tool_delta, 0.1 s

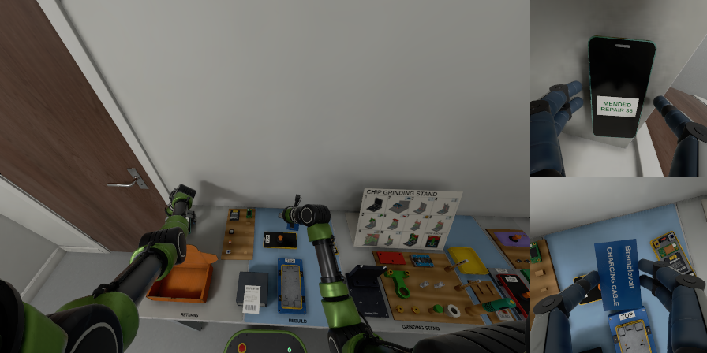R 126 771 453, 14 90 41, 98 -5 -21, 48, tips 0 -32 145, 12 32 147, -12 33 147. L -420 914 516, -1 100 3, -97 0 -24, 92, tips 0 55 146, 12 -54 147, -12 -54 147. Base. Camera 942, 0 74 67, 100 0 0

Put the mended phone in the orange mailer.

R500500500500500500485t500507499i500494499m500494499 L500500500500500500491t500495500i500504500m500504500 B500500500
